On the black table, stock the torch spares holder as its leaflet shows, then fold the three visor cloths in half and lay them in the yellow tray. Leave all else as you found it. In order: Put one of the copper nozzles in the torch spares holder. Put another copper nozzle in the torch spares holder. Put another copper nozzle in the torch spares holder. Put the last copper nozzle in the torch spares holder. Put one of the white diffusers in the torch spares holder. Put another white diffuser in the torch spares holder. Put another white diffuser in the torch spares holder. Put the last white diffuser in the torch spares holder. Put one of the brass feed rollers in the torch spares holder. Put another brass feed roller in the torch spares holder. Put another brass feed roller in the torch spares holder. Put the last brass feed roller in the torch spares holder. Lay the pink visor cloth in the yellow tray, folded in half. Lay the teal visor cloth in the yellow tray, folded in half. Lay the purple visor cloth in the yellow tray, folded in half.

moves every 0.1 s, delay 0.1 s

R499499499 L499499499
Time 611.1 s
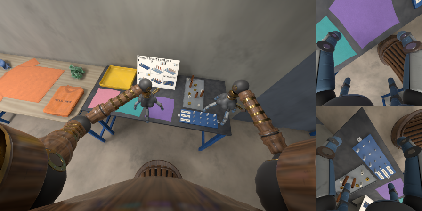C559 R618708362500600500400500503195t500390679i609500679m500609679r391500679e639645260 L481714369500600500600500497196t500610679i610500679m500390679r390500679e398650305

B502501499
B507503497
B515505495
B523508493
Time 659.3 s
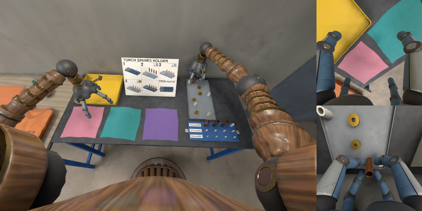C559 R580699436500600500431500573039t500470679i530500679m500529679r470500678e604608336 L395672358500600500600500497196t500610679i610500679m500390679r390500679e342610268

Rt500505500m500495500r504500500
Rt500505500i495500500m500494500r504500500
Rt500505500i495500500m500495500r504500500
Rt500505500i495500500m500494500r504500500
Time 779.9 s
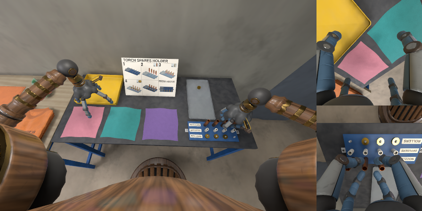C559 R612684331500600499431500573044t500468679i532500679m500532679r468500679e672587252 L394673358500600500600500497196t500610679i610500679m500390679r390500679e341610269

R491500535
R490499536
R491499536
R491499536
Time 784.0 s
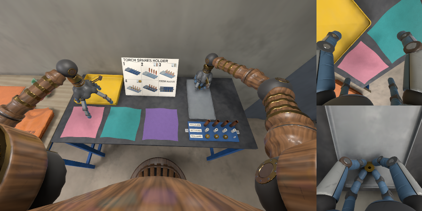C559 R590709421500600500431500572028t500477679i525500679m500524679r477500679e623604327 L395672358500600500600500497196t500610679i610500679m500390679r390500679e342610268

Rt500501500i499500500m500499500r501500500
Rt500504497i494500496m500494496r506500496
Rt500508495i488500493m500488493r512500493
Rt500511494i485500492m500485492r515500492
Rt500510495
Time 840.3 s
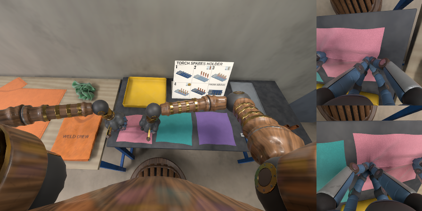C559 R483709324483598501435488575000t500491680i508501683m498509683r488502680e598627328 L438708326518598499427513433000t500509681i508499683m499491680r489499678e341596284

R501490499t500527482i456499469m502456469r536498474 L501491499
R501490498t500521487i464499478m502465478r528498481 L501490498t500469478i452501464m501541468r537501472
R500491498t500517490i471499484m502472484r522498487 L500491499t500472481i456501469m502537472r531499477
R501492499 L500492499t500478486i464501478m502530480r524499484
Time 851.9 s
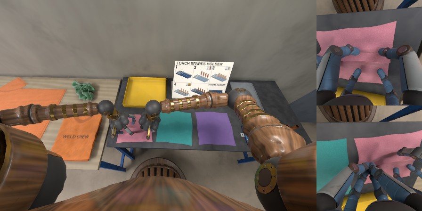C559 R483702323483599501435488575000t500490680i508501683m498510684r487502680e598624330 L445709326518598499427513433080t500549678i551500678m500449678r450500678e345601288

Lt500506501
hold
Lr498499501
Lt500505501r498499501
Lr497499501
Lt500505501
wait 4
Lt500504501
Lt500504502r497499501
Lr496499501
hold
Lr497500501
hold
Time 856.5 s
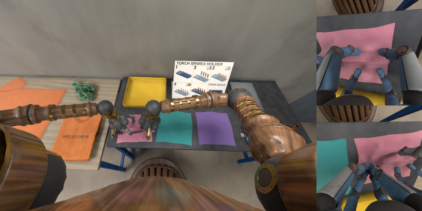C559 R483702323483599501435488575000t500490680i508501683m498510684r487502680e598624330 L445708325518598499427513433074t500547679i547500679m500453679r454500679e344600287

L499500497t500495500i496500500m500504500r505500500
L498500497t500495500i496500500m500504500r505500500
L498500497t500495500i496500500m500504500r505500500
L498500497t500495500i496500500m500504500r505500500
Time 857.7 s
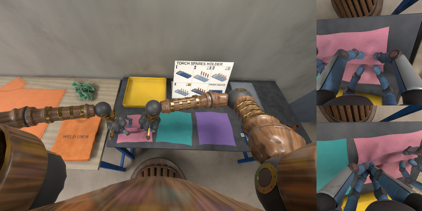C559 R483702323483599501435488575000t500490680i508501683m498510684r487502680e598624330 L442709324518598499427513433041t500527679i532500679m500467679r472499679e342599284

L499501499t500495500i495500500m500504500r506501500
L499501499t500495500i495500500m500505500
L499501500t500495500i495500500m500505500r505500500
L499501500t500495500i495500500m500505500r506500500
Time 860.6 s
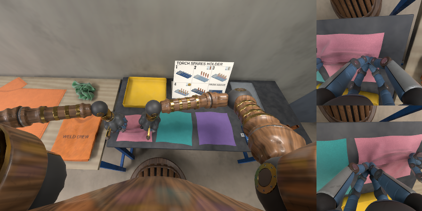C559 R483702323483599501435488575000t500490680i508501683m498510684r487502680e599624330 L438706324518598499427513433002t500509679i510501682m499488680r488497679e340595282

L501491499t500485491r521503487
L501491499e500492505
L501492499
L501493499
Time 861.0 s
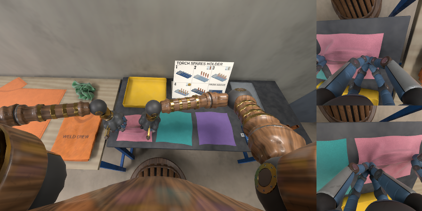C559 R483702323483599501435488575000t500490680i508501683m498510684r487502680e599624330 L438703324518598499427513433002t500510679i511501682m499488680r488497679e340593283

L501496499
hold
hold
hold
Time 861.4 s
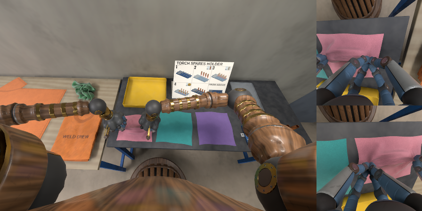C559 R483702323483599501435488575000t500490680i508501683m498510684r487502680e599624330 L438702324518598499427513433002t500510679i511501682m499488680r488497679e340591283

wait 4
L501499499
hold
hold
R501497499500499500500 L501496499
R501493499 L501493499500500501500
R501488499500499499500 L501489499
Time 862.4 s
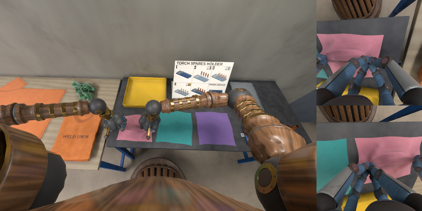C559 R483701323483599501434488574000t500490680i508501683m498510684r487502680e599624330 L439701324518598499427513433002t500510679i511501682m499488680r488497679e340591283

R501485499500499498500 L501485499500499502500
R500482498500499498500 L500481500500499503500
R500479498500499498500e493488510 L501479499500499502500
R501477499500499497500e493485512 L501477499500499502500
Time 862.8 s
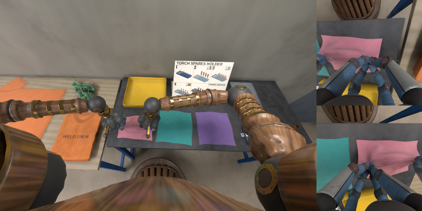C559 R483695323485599501433489573000t500490680i508501683m498510684r487502680e597621333 L438695324515599499427511432003t500510679i511501682m499488680r488497679e340588285

R501477499e493487510 L501476499500499503500
R500477498500499498500 L502477500500499503500
R501478499500499497500 L502479500t500482489i470499480m501527482r525503484
R501479501 L502479501500500502500t500483490i472499481m501526483r523503485
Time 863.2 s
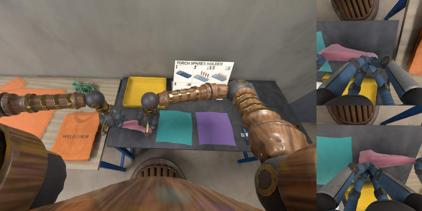C559 R483685323488599501432491572000t500490680i508501683m498510684r487502680e594615337 L438685324512599500428508431003t500510679i511501682m499488680r488497679e339581287

R502479503499500498500 L502479503500500503500t500485492i475499484m501523486r521503488
R503478506499500497500 L503478507500500503500
R504477510500500497500 L505476510500500502500
R504476511500500498500e497482508 L505476511500500502500t500485491
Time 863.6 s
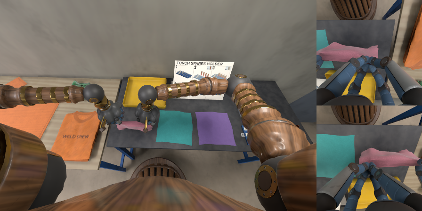C559 R484675325492600500431494572000t500490680i508501683m498510684r487502680e592610340 L439676326508600500428506431002t500510679i511501682m499488680r488496679e340575291

R504477512500500498500e498481508 L505477511500500502500t500482489i470499480m501527482r525504484
R504480511500500498500 L505480511500500502500t500483489i471499481m501526483r524504484
R504483510500500498500 L504483510500500502500t500483490i472499482m501525484r523504485
R503487507 L504487507t500485490i473499483m501524485r521504486e506488511
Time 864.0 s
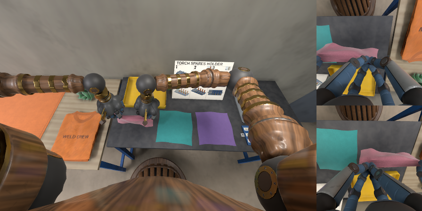C559 R485666330495600500431496572000t500490680i508501683m498510684r487502680e591603343 L440666331505600500428504431002t500509679i511501682m499488680r488496679e343568297

R502491504500500499500 L503491504501500501500t500485491i474499484m501523486r521504487e504491508
R502496501 L502495501
hold
hold
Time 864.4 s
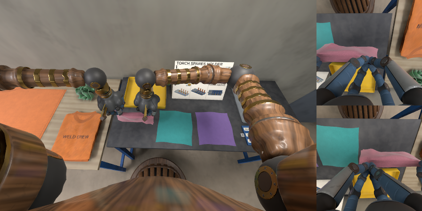C559 R486662333496600500431498572000t500490680i508501683m498510684r487502680e591601344 L441662334504600500428503431003t500510679i511501682m499488680r488497679e344565300

hold
R501499499
hold
hold
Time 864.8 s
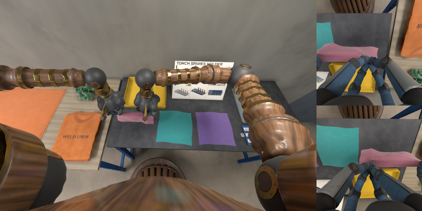C559 R486662333496600500431498572000t500490680i508501683m498510684r487502680e591601344 L441662334504600500428503431003t500510679i511501682m499488680r488497679e344565300

hold
hold
hold
hold
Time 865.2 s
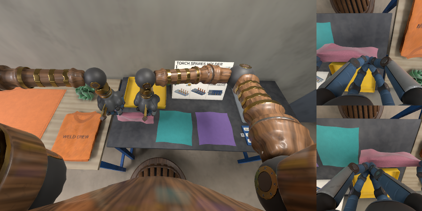C559 R486662333496600500431498572000t500490680i508501683m498510684r487502680e591601344 L441662334504600500428503431003t500510679i511501682m499488680r488496679e344565300

hold
hold
hold
hold
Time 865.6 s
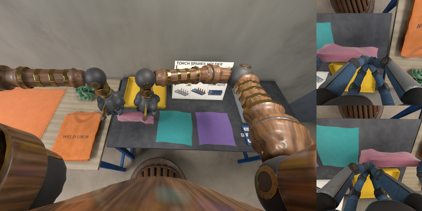C559 R486662333496600500431498572000t500490680i508501683m498510684r487502680e591601344 L441662334504600500428503431002t500510679i511501682m499488680r488496679e344565300

R502500504501500500500 L501499504
R503499510502500499500 L502499510501500501500
R504499518503500499500 L504499518503500501500
R505499526504500499500 L505499527504500501500
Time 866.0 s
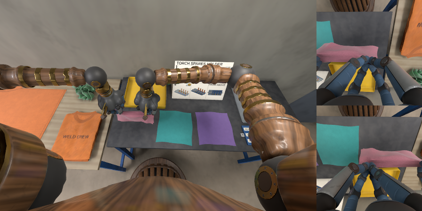C559 R486662336497600502431497572000t500490680i508501683m498510684r487502680e592600344 L442662337503600501428503431002t500510679i511501682m499488680r488496679e346565302

R507499534505500499500e505490502 L506499534505500500500
R507499540506500499500e505487503 L507499539506500500500
R507498543507500499500t500519488i469499481m502468481r525498484e506489502 L508498543507500501500t500483490i472499482m501525484r523503486
R508498545507500499500t500522487i464499478m502464478r529498481e504489502 L508498546508500501500t500481488i468499478m501529480r527503482
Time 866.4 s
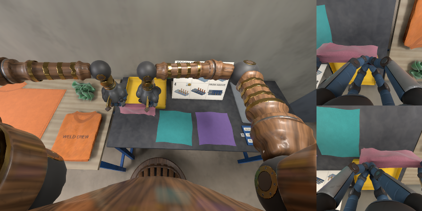C559 R488662350499600508431493572000t500490680i508501683m498510684r487502680e593596345 L444662351503600507428507431003t500510679i511501682m499488680r488497679e349566307

R508498547508500499500t500525484i460499474m502460473r532498477e503489502 L508499547508500501500t500478486i464499474m501533477r530504479e515501520
R508499547508500499500t500527482i457499470m502455469r536498474e501491502 L508499547508500501500t500475483i460499470m501536473r534504475e516502520
R508499545508501499500t500529479i453499465m502452464r539498469e500492502 L507498546508500501500t500473481i457499466m501539469r537503471e515503518
R507499543507501500500t500532477i449499461m502448460r542498466e499494502 L506499543508500501500t500471479i454499462m501543466r540503468e515505515
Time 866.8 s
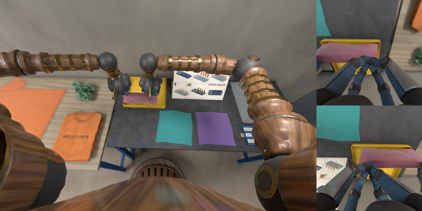C559 R491662371500598518431487571000t500491680i507501682m498510684r488502680e594591346 L447662372501598517427513432002t500509679i511501682m499488680r488497679e355566315

R506499542507500500500e498495502 L506499542508500500500e515505514
R506500542507500500500e497496502 L506500542508499500500e515506514
R506501543508500500500r537501469e497496502 L507501543508499500500e517508515
R506503545508500500500e495499502 L507502545508500500500e518510515
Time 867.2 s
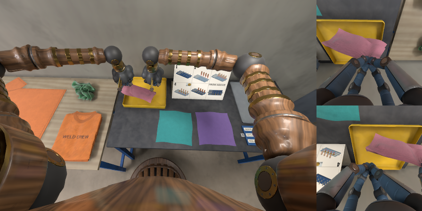C559 R493662391501596527431481570000t500492680i507502682m497510684r492499678e593588346 L449662392501596527428519434001t500509679i510501681m499488680r489497679e361568322

R506504545508500500500e494501502 L506503545508500500500e518511514
R505505544508499501500t500526482i463498468m503460466r532500476e493502502 L506504545508500500500m501542466e517511514
R505505541508499501500i463498467e493502501 L505505541508500499500e515512514
R505505536507500500500t500528481i462498465m503458464r534500474e491504501 L505506537507501499500e515512512
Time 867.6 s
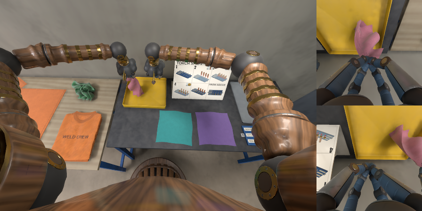C559 R495664411502593537431474568000t500491680i507502683m497510684r491500678e591587347 L451664412500593536428525436001t500509679i510501681m499488680r489497679e368571328

R504506530506500500500t500528480i460498465m503457463r535500472e491505501 L504506530507501500500
R502507524506500501500t500522485i468498475m503464473r527500480e492506501 L503506524506500500500
R501508518505500501500t500515490i477498483m504473481r519500487 L502507519505500500500
R501509514504500500500t500509494i486498490m504482488r510500494 L501509515505500500500
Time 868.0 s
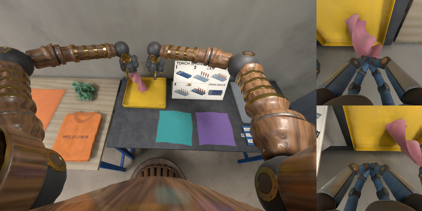C559 R497667427502589545431468565000t500493679i508504681m498512682r491502677e587589347 L452668428501590544428531439001t500509679i510501681m499488680r489497679e374576333

R501511512504500500500t500502498i495499496m504491494r501500499 L501511512504500499500
R501513510504500500500i494498496r501501499 L502513509503500500500
R501514506t500503498 L502514506503500500500t500473480i457499465m501539469r537503471
R501514503502499501500i493499496 L502514503t500477485i463499473m501534476r531503478
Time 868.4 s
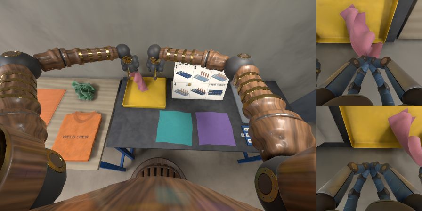C559 R497672433502587549431466564003t500491679i510503681m499513681r489501678e585592347 L452672433501588548428534440001t500509679i510501681m499489680r489497679e376580333

R501515497m503491495e497508498 L500515498t500482489i470499480m501527482r524503484e504510502
R501517491500500500500 L500516492t500485491i474499484m501522486r520503488
R500517486i493499496r502501499 L501516486500500500500
R500518483499500500500 L500518482499500500500
